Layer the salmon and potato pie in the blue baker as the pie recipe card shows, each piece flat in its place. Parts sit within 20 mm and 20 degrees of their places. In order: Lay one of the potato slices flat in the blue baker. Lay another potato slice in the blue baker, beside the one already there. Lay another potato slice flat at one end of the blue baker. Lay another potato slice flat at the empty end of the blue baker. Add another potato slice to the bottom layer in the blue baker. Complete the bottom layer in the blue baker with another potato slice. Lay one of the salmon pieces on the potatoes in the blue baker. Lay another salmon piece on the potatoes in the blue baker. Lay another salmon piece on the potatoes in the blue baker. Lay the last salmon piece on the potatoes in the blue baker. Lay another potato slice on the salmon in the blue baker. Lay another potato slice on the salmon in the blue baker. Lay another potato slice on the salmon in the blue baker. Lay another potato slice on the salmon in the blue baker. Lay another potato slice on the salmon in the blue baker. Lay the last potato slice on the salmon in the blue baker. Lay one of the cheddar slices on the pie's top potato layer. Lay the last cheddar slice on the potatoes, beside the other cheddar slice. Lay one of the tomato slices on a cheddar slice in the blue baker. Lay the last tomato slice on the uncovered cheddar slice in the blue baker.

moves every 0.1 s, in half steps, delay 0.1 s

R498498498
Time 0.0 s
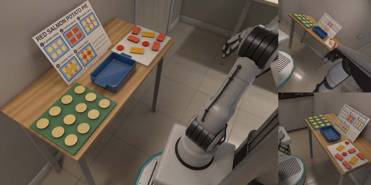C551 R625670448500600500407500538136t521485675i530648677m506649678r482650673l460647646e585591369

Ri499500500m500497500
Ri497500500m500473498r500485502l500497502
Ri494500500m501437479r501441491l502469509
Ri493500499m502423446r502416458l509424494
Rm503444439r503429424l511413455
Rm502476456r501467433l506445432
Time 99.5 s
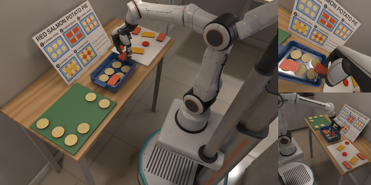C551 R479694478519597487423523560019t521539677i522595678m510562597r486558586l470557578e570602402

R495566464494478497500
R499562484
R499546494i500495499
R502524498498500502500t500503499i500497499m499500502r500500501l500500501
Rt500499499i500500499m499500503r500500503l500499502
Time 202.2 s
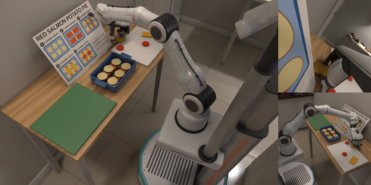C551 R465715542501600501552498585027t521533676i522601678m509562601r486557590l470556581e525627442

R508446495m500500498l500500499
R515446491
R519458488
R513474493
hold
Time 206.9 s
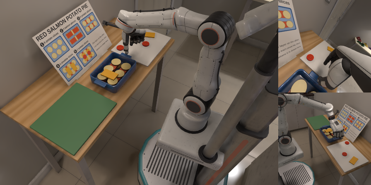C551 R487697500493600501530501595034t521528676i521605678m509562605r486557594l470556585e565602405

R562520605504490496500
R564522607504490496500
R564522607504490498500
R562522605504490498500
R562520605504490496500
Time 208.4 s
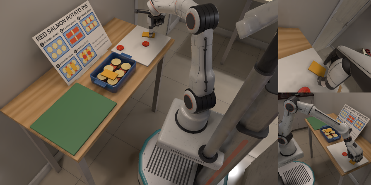C551 R519708555500600501511499599034t521528676i521605678m509562605r486557594l470556585e559608432

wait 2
R498508498
R498518500500502500500
R500524500
R500520502500502500500
R500512500
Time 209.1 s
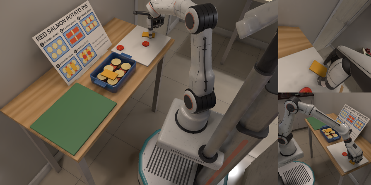C551 R519711555500600501511499599034t521528676i521605678m509562605r486557594l470556585e558609433

hold
hold
Rt500503500i500498500
Rt500505500i500496500
hold
Rt500504500i500496500
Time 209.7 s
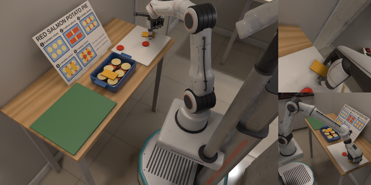C551 R519713556500600501512499599031t521530676i522604678m509562605r486557594l470556585e557609434

Rt500503500i500496500
Rt500499500i499500500
Rt500502500i500498500m500500499r500500498l500500498
Rt500503500i500498500m500500496r500500496l500500497
R498498498502502500500r500500496l501500496
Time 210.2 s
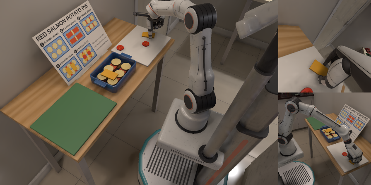C551 R519713556500600501512499599026t521533677i521601678m509562604r486557593l470556584e557609434

R484498495502506500500i500497500m500500496r500501496l501501497
R465498493500510500500t500503499m500500497l501501497
R443498489500516498500i500496499r500501498
R425498487500522498500t500503499l500500499
R416500485500526500500
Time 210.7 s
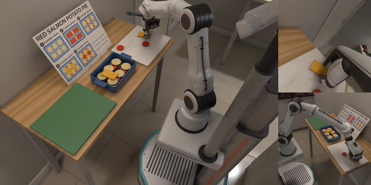C551 R509713554500600501522499598023t521536676i522598678m509562599r486558588l470557579e554610435

R418500485500526500500
R416500485500524500500m500500499
R419500487500522500500
R421500493500520500500
R428500502500516500500
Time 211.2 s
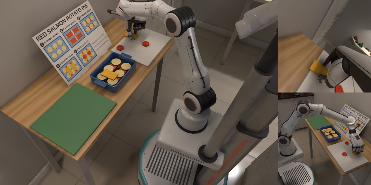C551 R487713551500600502544498590022t521536676i521598678m509562598r486558588l470557579e540617440

R443500511500508500500
R459500514498502500500i500498500
R481500510t501500500i500501500m500500502r500500501l501500501
Rt501495500i500504500m500500503r500500503l500500502
Rt501492500i500506500m500498505l501498504
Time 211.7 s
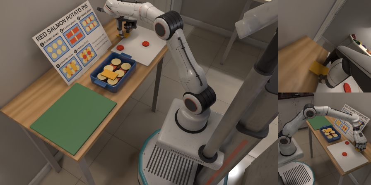C551 R475713553501600501550499587023t521536676i521599678m509562599r486558588l470557580e530626446

Rt500492501i500506501m499499505r500500503
Rm499500503r500500503l500500503
R500496500t500498500i500501500m500501502l500500502
R490498505m500501502r500499502
R481502510
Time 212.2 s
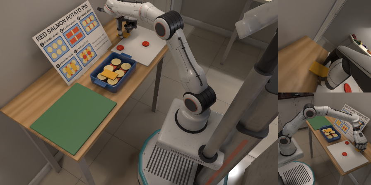C551 R475713553500600501549499587034t521527677i522605678m509561604r486558593l470555585e531626446

R483502508
hold
hold
hold
hold
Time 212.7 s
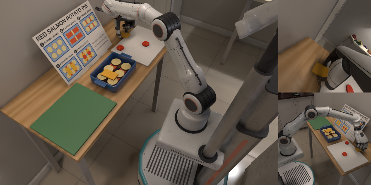C551 R472714555501600501549499587034t521527676i522605678m509561606r486557594l470555585e528629448

hold
R502496500
hold
hold
R502498498
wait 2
R502500498502502500500
R500504496502506500500
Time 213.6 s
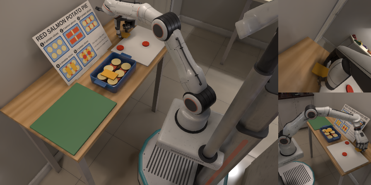C551 R472713555500600501549499587034t521527676i522605678m509561606r486557594l470555585e529629448

R497506494
R498506496500502500500
R500508498
R502508498
R502508498
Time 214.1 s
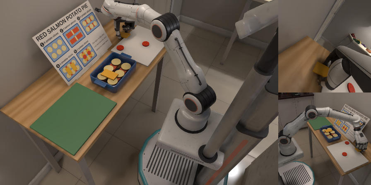C551 R472716554501600502552498585034t521527676i522605678m509561606r486557594l470555585e528630448

R502506498
R502498498
Rt500500501
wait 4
Rt500506500i500495500
Ri500490500
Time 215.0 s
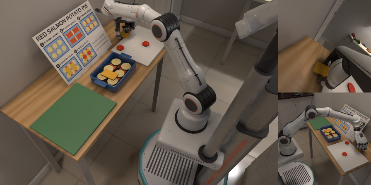C551 R472716554500600501552499585034t522528677i522605678m509561606r486557594l470555585e528630448

Ri500490500
Rt500506500i500495500
Ri500495500
Rt500507499
Rt500505499i500495499
R502500500t500507498i500493498m500500497r500501497l500501497
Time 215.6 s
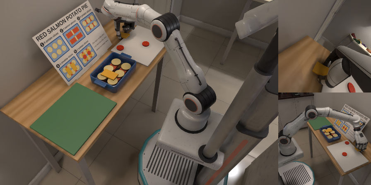C551 R472716554500600501552499586027t521532677i522599679m509561606r486557594l470555585e528630448

R502496500m500500496r500500496l501501497
R502488500t500507499m500500495r500500496l501501496
R502472498m500500496r499501497
R506452495r499501497l500501498
R509444493m500500498
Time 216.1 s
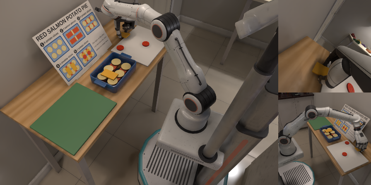C551 R472714554501600501552498585025t521533677i521597678m509562600r486557589l470556581e528629448

R517448490l500500499
R517462488
R509480493
hold
hold
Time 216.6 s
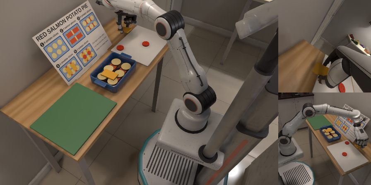C551 R475703553500600502552498586025t521533677i521597678m509562599r486558588l469557579e531625445

hold
R502494476
R499492448500498502500
R496488414502498504500
R496488388502498504500
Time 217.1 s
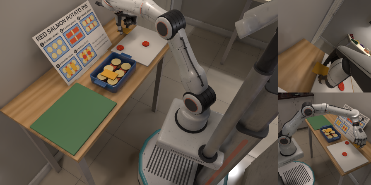C551 R475703548500600502551499586025t521533677i521597678m509562599r486558588l469557579e533622441

R495486372502496504500
R494484368501496506500
R494486366499496506500
R494486364498496504500
R494486364498496504500
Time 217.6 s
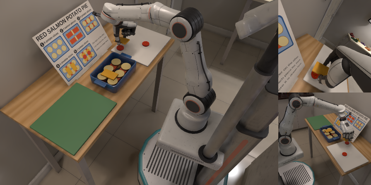C551 R473699515494600505549498587025t521533677i521597678m509562599r486558588l469557579e545608421

R494486366498498504500
R495492372498498504500
R495498378498496504500
R497512402498496504500
R498528428
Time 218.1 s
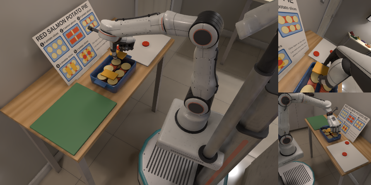C551 R471697480489599507546498589025t521533677i521597678m509562599r486558588l469557579e558603406

R498538460
R499538488
R500524500t500503499i500498499m500500501r500500501l501500501
Rt500498500i500504500m500500503r500500503l500500502
R502498500t500495500i500507500m500502505r500499506l501498504
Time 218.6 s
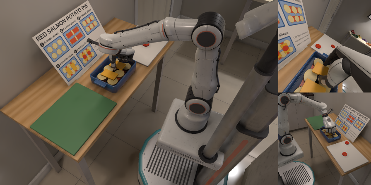C551 R471705470488599507545499589025t521533677i521597678m509562599r486558588l469557580e558603405

Rt500495500i500507500m500500503r500500503
Rm500500503r500500503l500500502
Rm500500502l500500502
Rm500500502
Ri500499500l501500501
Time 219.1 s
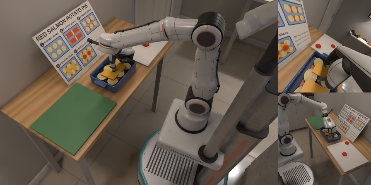C551 R471705470488599506545500589035t521527677i521606678m509562604r486557593l469555585e558603405

hold
hold
Rt500501500
hold
R500500502
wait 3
R502480500
R504458502
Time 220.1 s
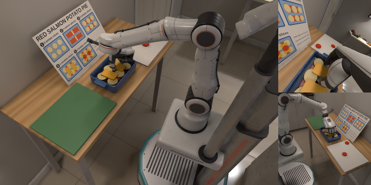C551 R470705470488599506545500589034t521528677i521605678m509562605r486557594l470555585e558603405

R513440515
R529438534t500503500i500497500
R552458562498502496500t500509500i500492500
R570488582497502494500t500513500i500488500
R576514592497502492500t500512500i500488500
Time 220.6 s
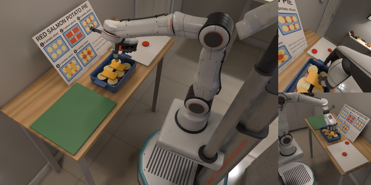C551 R477693477489599505545500589030t521531677i521602678m509562605r486557594l470555585e564602403

R578526591499504494500t500501500i500498500
R576532590499504494500t500502499i500496499m500500498r500500497l500501497
R578532589501504492500t500503500i500496500m500500501r500500501l501500500
R578532591501504492500t500504499i500496499m500500499r500500499l500500499
R576532590501502494500m500500498r500500498l500500499
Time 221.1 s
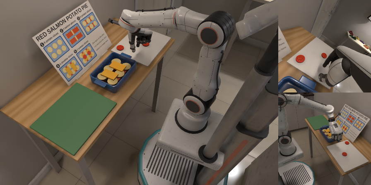C551 R497699502495600502547501588014t521541676i522591678m509562604r486557592l470556583e564602406

R574530588501502494500t500502500i500499500m499500501r500500501l500500501
R570528582501504494500i500498500m499500500r500500501l501500500
R554522561501504494500t500501500m500500498r500500499l501500499
R536516539t500499500i500501500m500500501r500500501l500500501
R518508518t500502500i500499500m500500499r500500499l500500499
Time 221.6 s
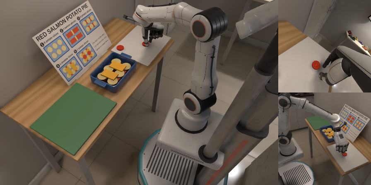C551 R516707524500600500549500587009t522545676i522588677m509562604r486557593l470556583e560604416

Rt500500501i500501501m500500503r500500502l500500502
Rt500502500i500499500m499500500r500500499l501500500
Rt500499500m499500502r500500501l501500501
hold
Ri500501500
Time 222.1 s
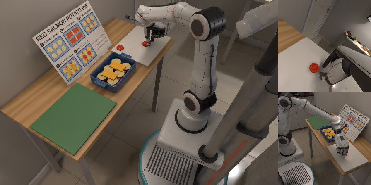C551 R518708527501600501550499587008t522546677i522588678m508562605r486557593l470556584e560604417

R500498498
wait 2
Rm499500500
Ri501500500
hold
R498506500m499500500
R496520502
R489526509i501500500m499500500
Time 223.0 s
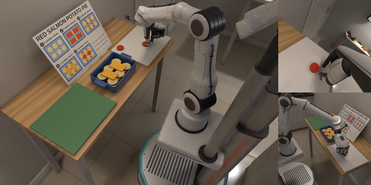C551 R518709527501600501550498587009t521545676i524588678m507562606r486557594l470556584e560604417

R475520516m499500500
R458510524
R439502534
R429500540t500503500i498500500m501500498r500500499l500500499
R424502543500498500500m501500496r500500497l500500498
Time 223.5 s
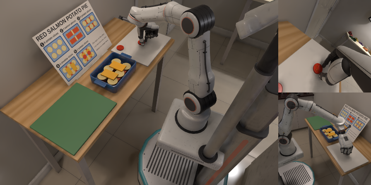C551 R507713534501600501550499587009t521544676i525588678m506562606r486557594l470556584e553607425

R422500543m501499495r500501496l500501497
R424500543i499499500l500501497
R426500543m501500497r500501498
R426500543m501500499
R437500536i499500500
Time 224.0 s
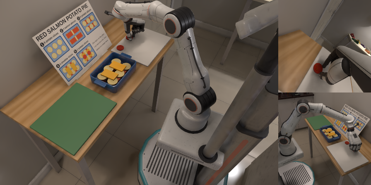C551 R486713545502600500549499587007t521547677i523587678m508562600r486558589l469557581e539617438

R456500524m500500501r500500501l501499501
R475500514t500499500i499502500m500500501
R490500505t500493500i499507500m500500503r500499502l501500502
R500500500t500485500i499514500m500500503r500500503l500500503
Rt500484500i499514500m500500503
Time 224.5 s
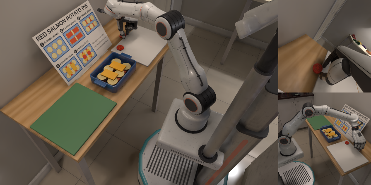C551 R476713550501600501549499587011t521544676i522591678m509562603r486557591l470556582e532624444

Rt500486500m500500502r500500502
Rt500491500
Rt500494500
hold
R500498500
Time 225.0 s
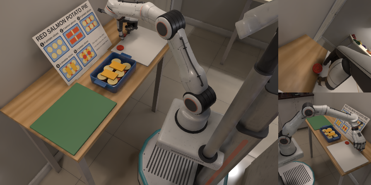C551 R477713550501600501549499587035t521526676i521603678m509562605r486557593l470556584e532624444

R498498500
R494498503t500502500
R492498503t501503500
R490498505t500504500
R489498507
